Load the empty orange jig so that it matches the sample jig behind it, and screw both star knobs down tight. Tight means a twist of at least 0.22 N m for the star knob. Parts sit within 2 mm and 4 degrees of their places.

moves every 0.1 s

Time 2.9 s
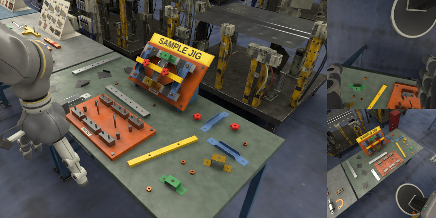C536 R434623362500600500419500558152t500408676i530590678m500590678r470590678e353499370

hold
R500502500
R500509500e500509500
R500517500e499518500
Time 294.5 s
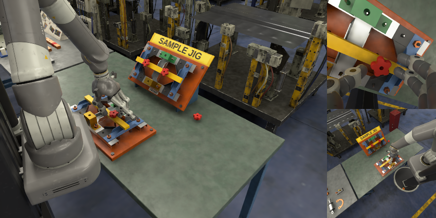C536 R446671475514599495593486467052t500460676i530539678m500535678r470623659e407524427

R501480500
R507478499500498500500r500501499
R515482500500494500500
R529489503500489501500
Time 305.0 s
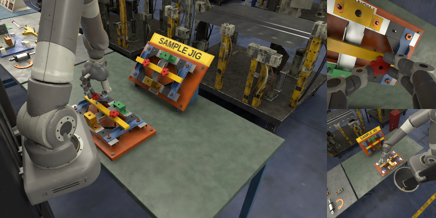C536 R423665504484598512413480545025t500472675i530511678m500521678r470594677e442525429

R500503499
R499508499501500499500
R499511499501500498500
R500510499
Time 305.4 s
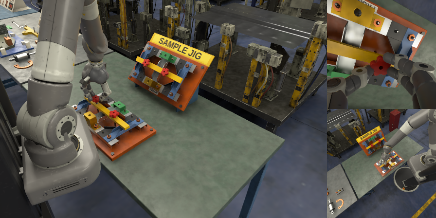C536 R423668504485598513412481544025t500472675i530511678m500521678r470594677e441526430

R500507500
hold
hold
hold
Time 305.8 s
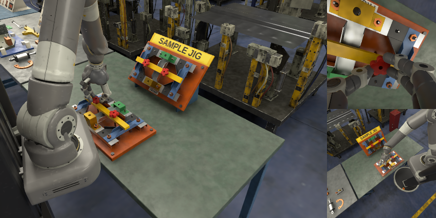C536 R423670504485598513413481545025t500472675i530511678m500520678r470594677e442526432

R501499498501517499500
R501499497502534499500
R501499497502539499500t500517494i500487494m500486495
R501499497501538499500t500520493i500485493m500484494
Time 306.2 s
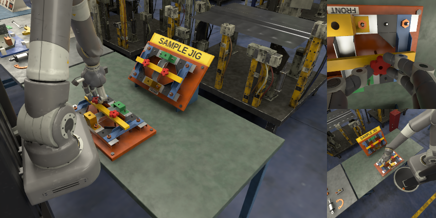C536 R424670503494598520442480579025t500472675i530511678m500520678r470594677e433524430

R500499497500537499500t500522492i500483492m500483493
R500499497500536500500m500482493
R499499497500536500500
R499499497500536499500
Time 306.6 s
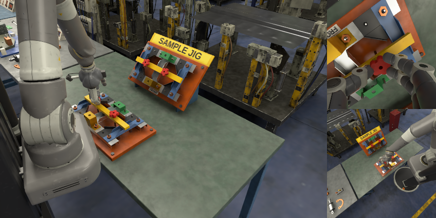C536 R424670502505598520492480598024t500473675i530511678m500520677r470594677e420523429

R499499498499537499500
R498499498499541500500
R498500498500544500500e464508504
R497500498500548499500
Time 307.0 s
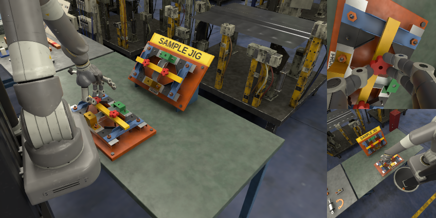C536 R424670501516598513552480583024t500473675i530511677m500520677r470594677e407525430

R497499498499553499500
R497500499499555500500
R497500500500556500500
R497499501500556500500
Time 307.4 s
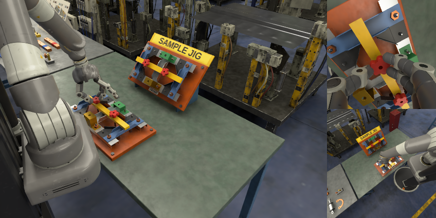C536 R422670500520598497597481516024t500472675i530511677m500520677r470594677e393532434

R497500501500556500500
R498500502500556500500
R498500503500555500500
R499500503500555501500e490518516
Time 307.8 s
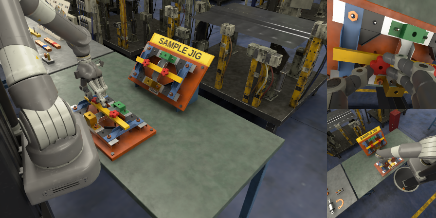C536 R421670501511598483576480438024t500472675i530511677m500520677r470594677e386539440

R500500503500556501500
R500500503500556500500
R501500503500556500500
R502500503500555501500
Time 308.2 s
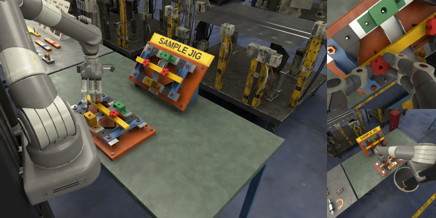C536 R420670502494598480503480402024t500472675i530511677m500519677r470594677e382546445

R502500503501555501500
R503500502501553500500
R503500501500550500500
R503500501500541500500
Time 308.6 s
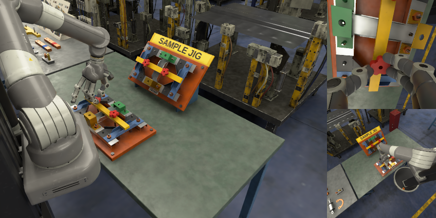C536 R421670504482598490433480428024t500473675i530511677m500519677r470594677e379550447

R502500500500523500500e497500498
hold
hold
Rt500518494i500487495m500487495
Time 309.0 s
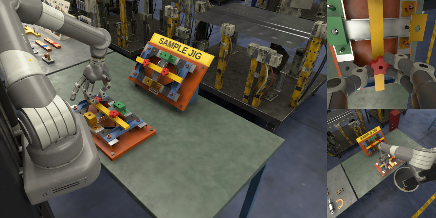C536 R421670504480598493425480437024t500473675i530511677m500519677r470594677e378550446

Rt500508498i500494498m500494498
Rt500499500i500501500m500501500
Rt500498500i500501500m500502500
Rt500497500i500502500m500503500
Rt500497500i500503500m500504500
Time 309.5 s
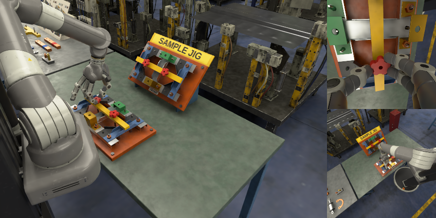C536 R421670504481598493425480437029t500470676i530513678m500522677r470594677e378550446

Rt500490500i500516500m500510501r500512494
Rt500486500i500522500m500512501r500519489
Rt500491500i500518500r500523486
Rt500498500r500518488
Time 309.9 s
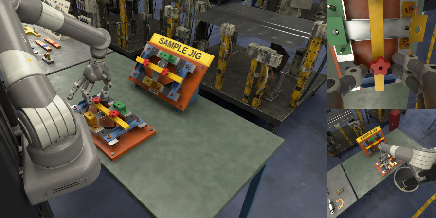C536 R421670504481598493425481437051t500459676i530532678m500533678r470612667e378550446

Rt500504500r500511491
R499498499500483500500t500504500r500506495
R498496499500461500500r500503497
R499497498500449500500r500505496e521485498
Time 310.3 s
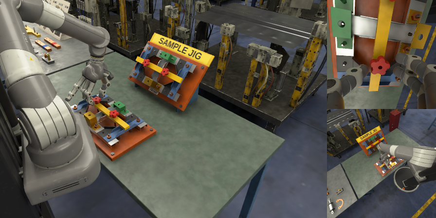C536 R420669503484598488446481418050t500462676i530536678m500535678r470622660e381548446

R499499497500446500500e531478496
R499498497500445500500r500502498
R499498498500445500500
R498500497500446500500e510489493
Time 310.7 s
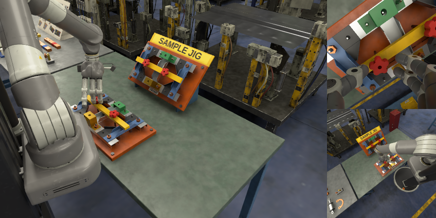C536 R421669502498598480525481405049t500462676i530536678m500535678r470625657e390541444

R500500497500446500500e517485491
R502499497500446500500
R502499497500446500500
R501500497500447499500
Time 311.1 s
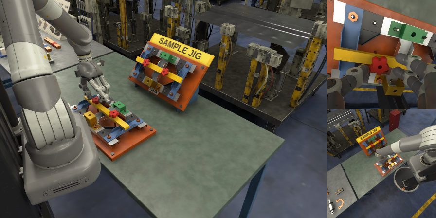C536 R421669501513598485587481455049t500462676i530536678m500535678r470625657e396535440

R503500497501447499500
R504500498501446500500
R503500499500446500500
R503499500500446500500
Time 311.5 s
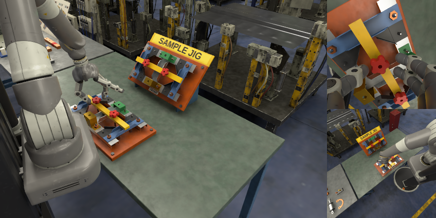C536 R423669501520598500592481534049t500462676i530536678m500535678r470625657e402529434

R503499500500446500500
R503500500500449500500
R503500501500451500500
R502500502500454500500
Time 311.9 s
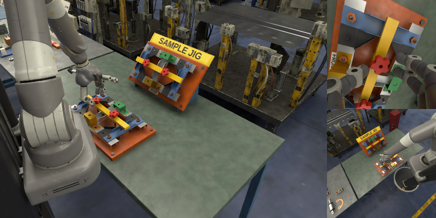C536 R424669501514598515539481590049t500462676i530536678m500535678r470625657e413524429

R502499502500458500500
R501499502500461501500
R501500502500462501500
R501500502500463501500
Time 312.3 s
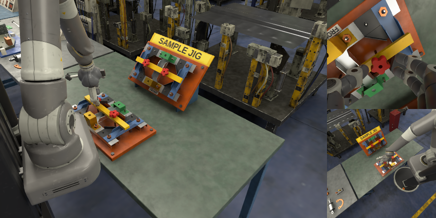C536 R424669502503598520479481596049t500462676i530536678m500535678r470625657e425523428

R500500502500463501500
R500500502500462501500
R500500502500461501500
R499500502500460500500
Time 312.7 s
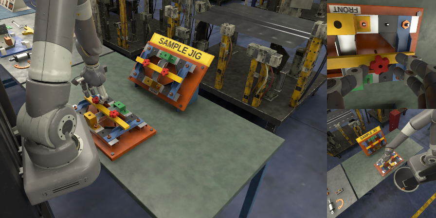C536 R423668503491598519429481568049t500462676i530536678m500535678r470625657e439524429

R499501502500458500500
R498501502499456501500
R498500502499454501500e531516509
R498500501500451501500
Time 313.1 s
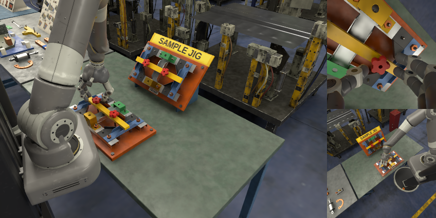C536 R422668504482598509402481509049t500462676i530536678m500535678r470625657e453530432

R497501500500450500500
R497501500500449500500
R497500500500457500500
R499500500499477500500
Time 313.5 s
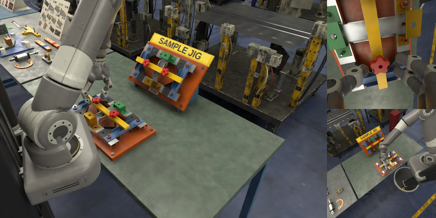C536 R421669504480598495422481441049t500462676i530536678m500535678r470625657e463537437

hold
R499500500500500500500
hold
R500500499
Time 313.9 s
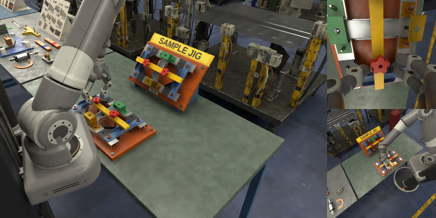C536 R421669504481598493425481437049t500462676i530536678m500535678r470625657e463538438

R500501499
R500503500500502500500
R500503500t500505500i500495500m500494500
hold
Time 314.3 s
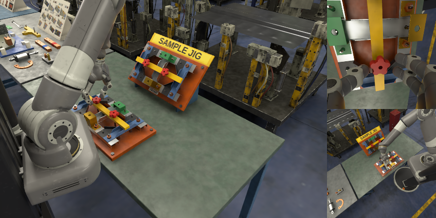C536 R421670504480598493424480438045t500464676i530533678m500532678r470625657e463539438

Rt500505500i500495500m500494500
Rt500505500i500495500m500494500
Rt500505500i500495500m500494500
Rt500505500i500495500m500494500
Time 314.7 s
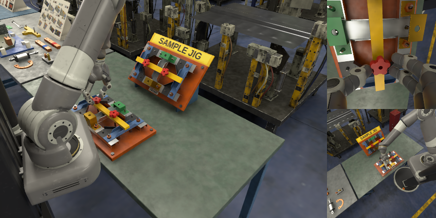C536 R421670504480598493424481438032t500469676i530527678m500525678r470625657e463539438

Rt500499500i500495500m500494500
R500500499t500499500i500495500m500494500
Ri500495500m500498500
Ri500495500
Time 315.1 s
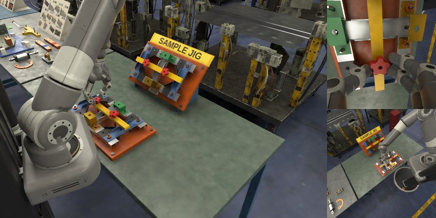C536 R421670503480598493424481438029t500468676i530521678m500521679r470625657e463538438

Ri500495500m500500499
Ri500495500
R501501500500509500500i500495500
R502501500500529500500i500495500
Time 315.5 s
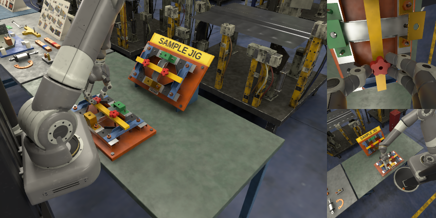C536 R421670504480598495417481447031t500468676i530515678m500522678r470625657e463538438

R502500500500545500500i500495500
R503500499500550500500i500495500m500499500
R503500499500549500500i500495500
R503500499500548500500t500501500i500498500
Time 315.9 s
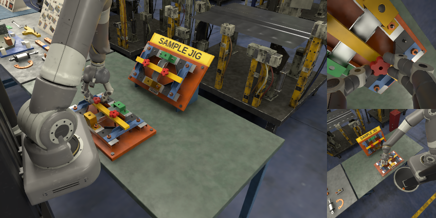C536 R422670504482598510403480517031t500468676i530511679m500522678r470625657e455531432

R502500498500547500500t500510497i500494497m500493498r500497503
R502500498500544500500t500519494i500487494m500486495r500493506
R502500498500541499500t500525490i500483491m500480492r500493506
R501500498500539499500m500481493r500492506
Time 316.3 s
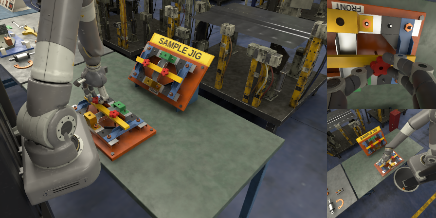C536 R423670503492598519434480573027t500471675i530510678m500521678r470618663e440525430

R501499498500538499500t500523492i500482492m500480493r500492506
R500499497500537500500r500492506e463495499
R500499498500536500500r500492505
R500499498500536499500r500492505
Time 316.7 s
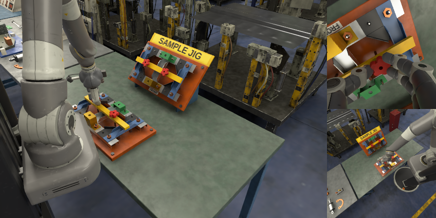C536 R424670502503598521484480597026t500471675i530510678m500521678r470608670e425523429

R500500498499537499500m500481493r500493504
R499500497499538500500r500493504
R499500497500542500500
R498500497500547500500r500495502
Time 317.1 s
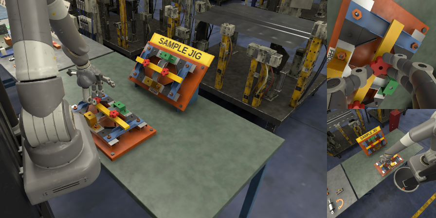C536 R424670501515598515543480588026t500471675i530510678m500521678r470601674e412524430

R498500498499551500500
R498500498499553500500r500497501
R497500499500554500500r500496502
R497500499500555500500
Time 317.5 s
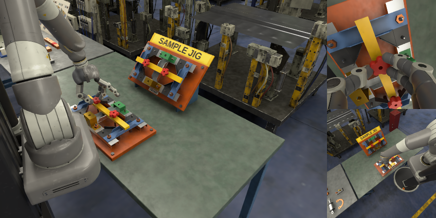C536 R422670501521598499594481528026t500471675i530510678m500520678r470596676e401529434

R497500500500554500500
R497500501500554500500
R498500501500554500500
R498500502500554500500
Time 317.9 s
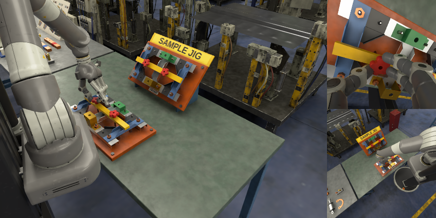C536 R421670501514598484584480450024t500471675i530510678m500519677r470594677e394535440

R499500502500554501500e492514513
R499500503501554501500
R500500503501554500500
R501500503500554500500
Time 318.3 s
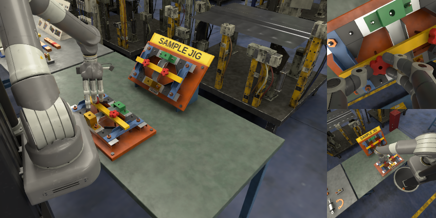C536 R420670502497598480519481404024t500472675i530510678m500519677r470594677e391541445

R501500503500554500500
R502500503500554500500
R503500502501554500500
R503500501501554500500
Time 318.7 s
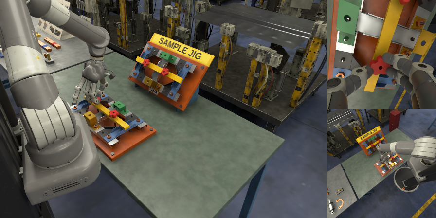C536 R420670503482598489441481422024t500472675i530510678m500519677r470594677e388543446

R502500501500538500500i500481491m500484494
R501500500500515500500
hold
hold
Rt500515495i500488494m500489496
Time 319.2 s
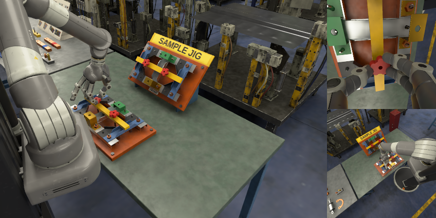C536 R421670504480598493424480438024t500472675i530510678m500519677r470594677e386544445

Rt500503499i500497499m500497499
Rt500499500i500501500m500501500
Rt500498500i500502500m500502500
Rt500497500i500503500m500503500
Rt500495500i500506500m500506500r500504498
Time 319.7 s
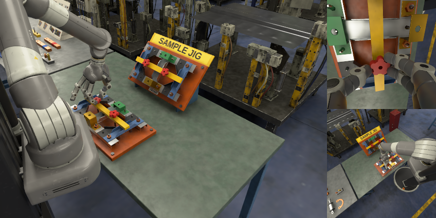C536 R421670504480598493425481437031t500468676i530513678m500522678r470594677e386543445

Rt500486500i500517499m500515500r500516491
Rt500488500i500522499m500512500r500517491
Rt500494500i500517500r500516490
Rt500501500r500515489
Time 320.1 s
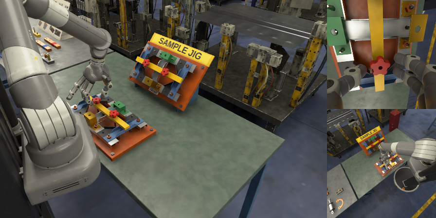C536 R421670504480598493425481437053t500458676i530534678m500534678r470613666e386544445

R500499500500493500500t500505500r500512490
R499498499500472500500t500504500i500501500r500509493
R498497498500454500500
R498497498500447499500
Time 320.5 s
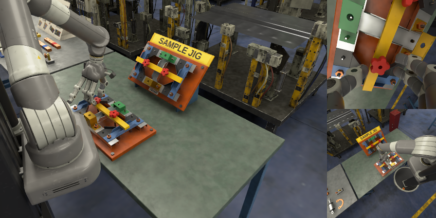C536 R420669503486598485463481409050t500462676i530536678m500535678r470625657e389542445

R498498497500446499500
R499500497500445500500
R500500497499445500500
R500500497500446500500
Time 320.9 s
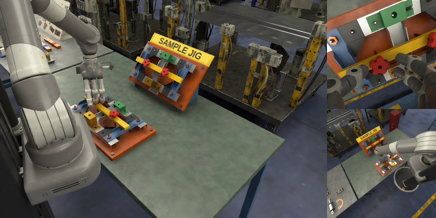C536 R421669502502598480544481412050t500462676i530536678m500535678r470624657e392539444

R500499497500447500500
R501500496500446499500
R502500497500446499500
R502500498500446500500e506487485
